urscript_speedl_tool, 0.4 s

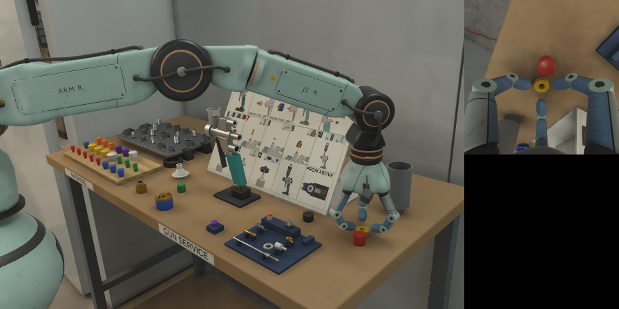R 235 472 782, -1 100 1, -72 -1 70, 38, tips 0 -27 132, 24 13 132, -24 13 132. Base. Camera 1268, -2 35 94, 100 7 0

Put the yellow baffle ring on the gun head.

speedl(in_tool([-0.001, 0.000, 0.021, 0.00, 0.00, 0.00]), a=5)
rq_move(209)
set_thumb([0.000, 0.016, 0.001])
set_index([-0.015, -0.010, 0.000])
set_middle([0.015, -0.010, 0.000])
set_base([0.000, 0.000, 0.000])
